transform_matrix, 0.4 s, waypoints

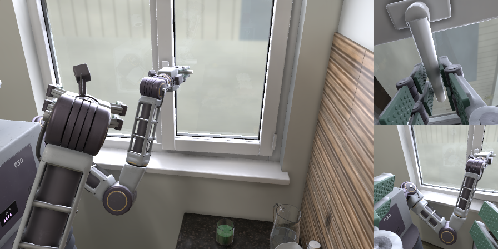R 402 -47 833, -40 89 -24, 88 30 -36, 112. L 493 604 728, 28 96 0, -8 2 100, 20. Camera 709 -622 1077, -14 89 -43, 99 16 0
right matrix: 0.246 0.884 -0.397 0.402 0.352 0.301 0.887 -0.047 0.903 -0.357 -0.237 0.833; gripper: 0.112
left matrix: -0.957 -0.076 0.281 0.493 0.280 0.023 0.960 0.604 -0.080 0.997 -0.001 0.728; gripper: 0.020

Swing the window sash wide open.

right matrix: 0.244 0.885 -0.395 0.401 0.347 0.301 0.888 -0.054 0.905 -0.354 -0.234 0.834
left matrix: -0.997 -0.045 0.063 0.516 0.064 -0.012 0.998 0.509 -0.045 0.999 0.015 0.736; gripper: 0.008
